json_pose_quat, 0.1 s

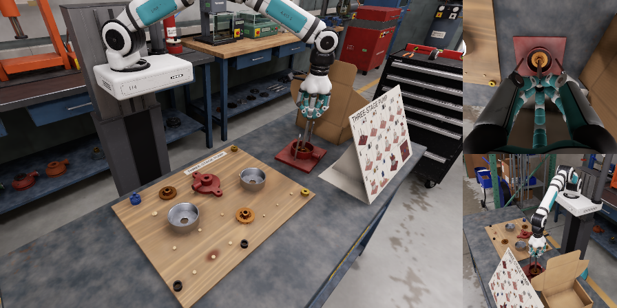R 621 406 195, 0 0 -100, 70 71 0, 15, tips 0 -16 147, 14 -4 146, 8 12 147, -9 13 146, -16 -5 147. Base. Camera 1030 -377 609, -59 56 -59, 68 73 1
{"arm": {"position": [0.621, 0.406, 0.195], "rotation": [0.002, 0.379, 0.925, 0.001], "gripper": 0.015, "thumb": [0.000, -0.016, 0.147], "index": [0.014, -0.004, 0.146], "middle": [0.008, 0.012, 0.147], "ring": [-0.009, 0.013, 0.146], "little": [-0.016, -0.005, 0.147]}, "base": [0.000, 0.000, 0.000]}

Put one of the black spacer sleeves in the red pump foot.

{"arm": {"position": [0.622, 0.405, 0.190], "rotation": [-0.001, 0.379, 0.925, 0.000], "gripper": 0.000, "thumb": [0.000, -0.001, 0.138], "index": [0.000, 0.000, 0.138], "middle": [-0.007, -0.006, 0.132], "ring": [0.001, 0.000, 0.137], "little": [0.004, 0.002, 0.135]}}
